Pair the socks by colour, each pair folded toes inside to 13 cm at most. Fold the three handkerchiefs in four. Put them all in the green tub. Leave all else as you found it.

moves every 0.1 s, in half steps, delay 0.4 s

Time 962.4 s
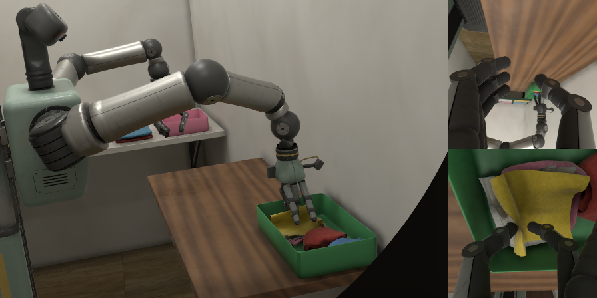C516 R528656633500600500526500404014t500483645i523601631m500515646r477602629e482556579 L444625759517582445596500530033t500527645i523476647m500475647r477476647e361565776

R492480516
R491478518
R494474515500502500500
R496470507500504500500t500499500
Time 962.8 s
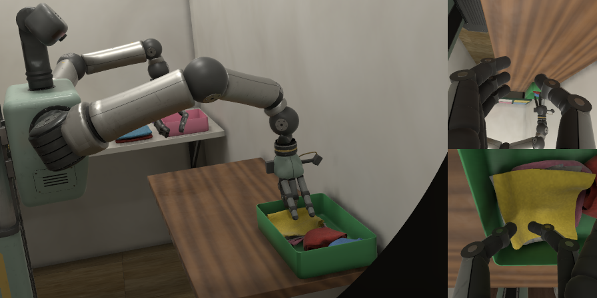C516 R527652636499600503526503404014t500483645i523601631m500515646r477603629e482554579 L444625759517582445596500530033t500527645i523476647m500475647r477476647e361565776

R498466501500506500500
R497466497500506500500m500501500
R497464495498508499500t500499500
R498462491498508499500t500499500m500502500
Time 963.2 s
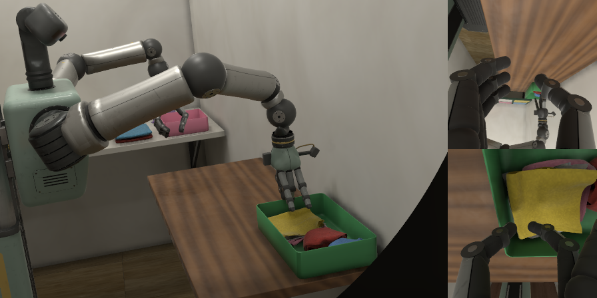C516 R526647639499600502525503403014t500483645i523601631m500515646r477603629e481552582 L444625759517582445596500530033t500527645i523476647m500475647r477476647e361565776

R497460489498508499500t500499500
R498460485498508499500t500499500
R500462484498506499500t500499500
R501464480498506499500t500499500m500501500
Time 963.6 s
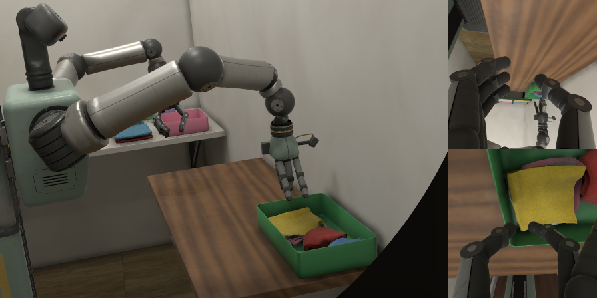C516 R526640639500600502520502402016t500482645i523601631m500516646r477603629e480548582 L444625759517582445596500530033t500527645i523476647m500475647r477476647e361565776

R502466478t500499500
R499470479500504500500
R500480485
hold
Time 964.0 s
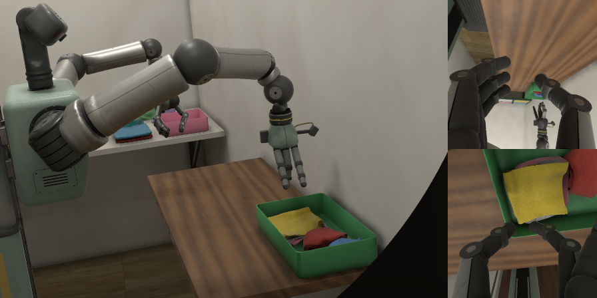C516 R526632636500600500514500401019t500481645i523601631m500517646r477603629e478544580 L444625759517582445596500530033t500527645i523476647m500475647r477476647e361565776

hold
hold
hold
R501500488500508500500t500499500
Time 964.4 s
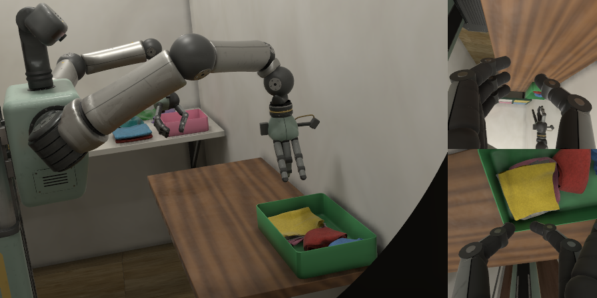C516 R526627633500600500513500401020t500481645i523601631m500518646r477603629e477542578 L444625759517582445596500530033t500527645i523476647m500475647r477476647e361565776

R506500479500516500500t500498500m500501500
R509500471500520500500
R510500470500522500500m500502500
R511500466500524500500t500499500
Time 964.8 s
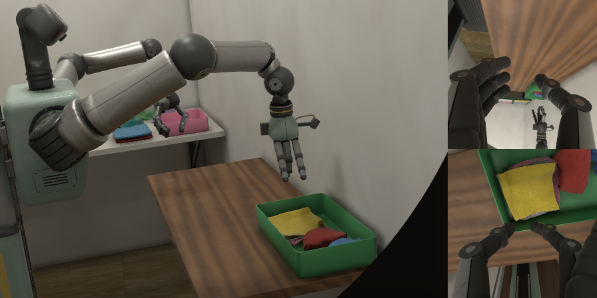C516 R527628633500600500511500401020t500480645i523601631m500518646r477603629e477542578 L444625759517582445596500530033t500527645i523476647m500475647r477476647e361565776

R513500464500526500500t500498500m500502500e501500490
R514500462500528500500m500502500e499498487
R514500460500530500500
R514500456500530500500t500498500m500502500
